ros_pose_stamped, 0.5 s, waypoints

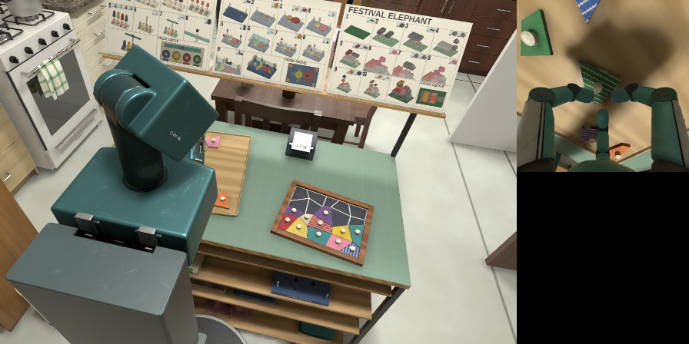R 565 198 47, 2 0 -100, 36 -93 0, 29, tips 0 -23 137, 20 11 136, -20 12 136. Base. Camera -291 -212 965, 70 9 -71, 20 -98 8
pose: {position: {x: 0.5650, y: 0.1984, z: 0.0467}, orientation: {x: 0.983, y: 0.181, z: 0.011, w: 0.000}}
gripper: {position: 0.0288}
thumb: {thumb_x: 0.0000, thumb_y: -0.0226, thumb_z: 0.1365}
index: {index_x: 0.0195, index_y: 0.0113, index_z: 0.1363}
middle: {middle_x: -0.0199, middle_y: 0.0115, middle_z: 0.1363}
base: {forward: 0.0000, left: 0.0000, turn_left: 0.000}

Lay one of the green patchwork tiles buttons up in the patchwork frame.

pose: {position: {x: 0.5621, y: 0.2088, z: 0.0361}, orientation: {x: 0.987, y: 0.161, z: 0.000, w: -0.001}}
gripper: {position: 0.0290}
thumb: {thumb_x: 0.0000, thumb_y: -0.0223, thumb_z: 0.1365}
index: {index_x: 0.0195, index_y: 0.0115, index_z: 0.1359}
middle: {middle_x: -0.0200, middle_y: 0.0118, middle_z: 0.1364}
base: {forward: -0.0001, left: 0.0000, turn_left: 0.000}
